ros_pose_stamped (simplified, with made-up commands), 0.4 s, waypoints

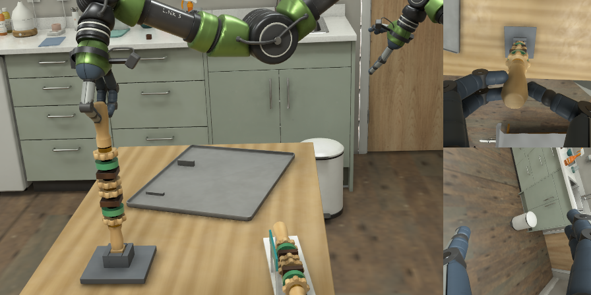R 496 -230 241, 83 -12 -54, 38 -58 72, 126, tips 0 -75 146, 12 74 147, -12 74 147. L 317 852 322, 4 -1 -100, -65 76 -4, 20, tips 0 18 128, 12 -19 131, -12 -19 130. Base. Camera -695 1393 675, 72 -59 -35, -65 -76 -6
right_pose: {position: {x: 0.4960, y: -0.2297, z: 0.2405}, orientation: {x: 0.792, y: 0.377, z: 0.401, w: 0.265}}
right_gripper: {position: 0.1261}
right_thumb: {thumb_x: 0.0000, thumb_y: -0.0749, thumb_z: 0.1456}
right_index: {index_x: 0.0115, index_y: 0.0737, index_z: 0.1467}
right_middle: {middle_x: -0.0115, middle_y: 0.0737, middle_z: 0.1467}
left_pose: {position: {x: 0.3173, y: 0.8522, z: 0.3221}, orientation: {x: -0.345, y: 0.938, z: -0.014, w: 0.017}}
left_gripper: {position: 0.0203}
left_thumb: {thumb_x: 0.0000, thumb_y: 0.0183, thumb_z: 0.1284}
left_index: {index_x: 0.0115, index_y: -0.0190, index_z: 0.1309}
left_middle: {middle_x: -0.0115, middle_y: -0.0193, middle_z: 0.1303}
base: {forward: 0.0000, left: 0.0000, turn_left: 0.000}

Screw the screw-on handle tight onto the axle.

right_pose: {position: {x: 0.4960, y: -0.2298, z: 0.2405}, orientation: {x: 0.792, y: 0.376, z: 0.401, w: 0.264}}
right_thumb: {thumb_x: 0.0000, thumb_y: -0.0748, thumb_z: 0.1456}
right_index: {index_x: 0.0115, index_y: 0.0736, index_z: 0.1467}
right_middle: {middle_x: -0.0115, middle_y: 0.0736, middle_z: 0.1467}
left_pose: {position: {x: 0.3173, y: 0.8518, z: 0.3236}, orientation: {x: -0.346, y: 0.938, z: -0.011, w: 0.016}}
left_gripper: {position: 0.0287}
left_thumb: {thumb_x: 0.0000, thumb_y: 0.0221, thumb_z: 0.1285}
left_index: {index_x: 0.0115, index_y: -0.0232, index_z: 0.1310}
left_middle: {middle_x: -0.0115, middle_y: -0.0236, middle_z: 0.1305}
base: {forward: 0.0000, left: -0.0001, turn_left: -0.001}
